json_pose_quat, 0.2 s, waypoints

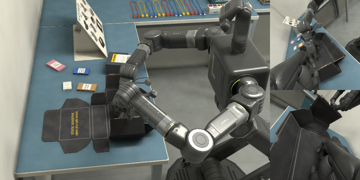R 503 -17 -1, 1 0 -100, 43 90 0, 29, tips 15 16 107, 16 78 107, 6 44 74, -10 40 66, -21 40 59. L 501 132 139, 0 10 -100, -8 99 10, 2, tips 18 -32 107, 20 -51 105, 6 -47 63, -10 -43 56, -22 -42 51. Base. Camera 615 1183 1175, -10 -76 -64, -99 12 1
{"right": {"position": [0.503, -0.017, -0.001], "rotation": [0.006, 0.219, 0.976, 0.001], "gripper": 0.029, "thumb": [0.015, 0.016, 0.107], "index": [0.016, 0.078, 0.107], "middle": [0.006, 0.044, 0.074], "ring": [-0.010, 0.040, 0.066], "little": [-0.021, 0.040, 0.059]}, "left": {"position": [0.501, 0.132, 0.139], "rotation": [0.001, -0.039, 0.998, 0.050], "gripper": 0.002, "thumb": [0.018, -0.032, 0.107], "index": [0.020, -0.051, 0.105], "middle": [0.006, -0.047, 0.063], "ring": [-0.010, -0.043, 0.056], "little": [-0.022, -0.042, 0.051]}, "base": [0.000, 0.000, 0.000]}

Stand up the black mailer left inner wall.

{"right": {"position": [0.502, -0.019, -0.018], "rotation": [0.002, 0.217, 0.976, -0.001], "gripper": 0.031, "thumb": [0.013, 0.016, 0.109], "index": [0.016, 0.080, 0.109]}, "left": {"position": [0.519, 0.147, 0.172], "rotation": [0.000, -0.078, 0.997, 0.009], "gripper": 0.011, "thumb": [0.018, -0.025, 0.107], "index": [0.019, -0.063, 0.107], "middle": [0.006, -0.047, 0.065], "ring": [-0.010, -0.043, 0.059], "little": [-0.021, -0.040, 0.053]}}
